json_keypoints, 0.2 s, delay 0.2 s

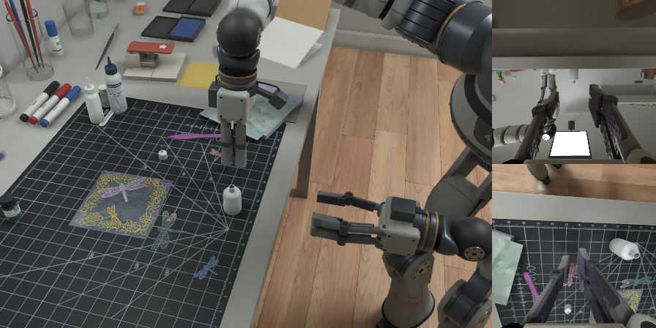R 466 -276 51, 8 4 -100, 75 66 8, 13. L 426 -78 41, 63 -78 0, 78 63 0, 52. Camera 856 292 648, -44 -60 -67, -81 59 0
{"right": {"points": [456.8, -281.0, 170.1, 453.5, -287.3, 49.2, 478.5, -265.4, 52.0]}, "left": {"points": [350.1, 14.9, 41.0, 453.7, -55.6, 40.7, 397.8, -101.0, 40.6]}}

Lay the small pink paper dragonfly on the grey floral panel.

{"right": {"points": [517.4, -279.4, 169.6, 522.7, -279.9, 48.7, 552.0, -266.9, 54.3]}, "left": {"points": [350.3, 15.0, 40.9, 453.8, -55.6, 40.8, 397.8, -100.9, 40.6]}}
